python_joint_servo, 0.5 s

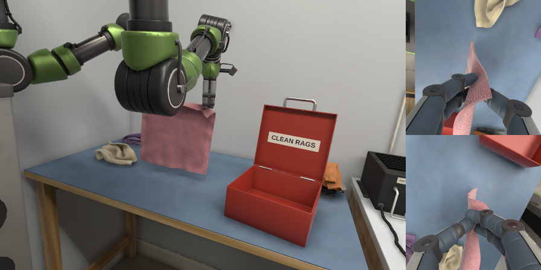R joints -4 -1 122 12 -80 164, 504 -170 289, 5 0 -100, -92 -38 -5, 0, tips 0 -6 144, 12 -2 143, -12 7 147. L joints -29 -1 121 -23 -82 -145, 475 50 290, 9 -5 -99, 98 16 8, 0, tips 0 6 146, 12 -3 147, -12 -4 147. Torso joints 798. Base. Camera -257 -481 397, 89 38 -25, 41 -91 7
right.servo_j([-0.069, -0.010, 2.126, 0.204, -1.396, 2.854])
right.gripper.move(0.000)
right.move_thumb(0.000, -0.006, 0.144)
right.move_index(0.012, -0.002, 0.143)
right.move_middle(-0.012, 0.007, 0.147)
left.servo_j([-0.509, -0.010, 2.118, -0.410, -1.432, -2.537])
left.gripper.move(0.000)
left.move_thumb(0.000, 0.006, 0.146)
left.move_index(0.012, -0.003, 0.147)
left.move_middle(-0.012, -0.004, 0.147)
torso.move(0.798)
base.move(0.000, 0.000, 0.000)

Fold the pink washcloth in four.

right.servo_j([-0.061, -0.132, 2.221, 0.208, -1.370, 2.840])
right.move_thumb(0.000, 0.017, 0.130)
right.move_index(0.012, -0.013, 0.137)
right.move_middle(-0.012, -0.014, 0.136)
left.servo_j([-0.586, -0.112, 2.192, -0.460, -1.433, -2.462])
left.move_thumb(0.000, -0.020, 0.130)
left.move_index(0.012, 0.019, 0.135)
left.move_middle(-0.012, 0.015, 0.136)
